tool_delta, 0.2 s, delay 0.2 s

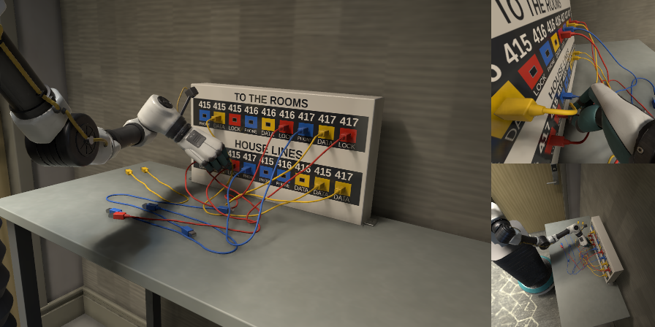R -46 281 1027, 44 73 52, 72 6 -69, 0, tips 12 43 123, 15 58 127, 6 43 70, -10 41 62, -21 40 56. Base. Camera 1219, 1 26 97, 100 -3 0

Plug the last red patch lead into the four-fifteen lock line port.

R503500505502501499500t503504499i503486496m500500501r500500500l500500500 B500500500
